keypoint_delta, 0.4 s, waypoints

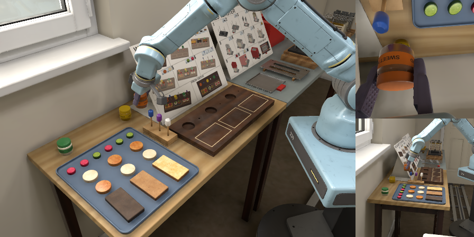R -133 513 832, -31 93 18, -51 -1 -86, 42. Camera 647, 0 57 82, 100 0 0

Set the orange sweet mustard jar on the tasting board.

R609512493520498504507499535
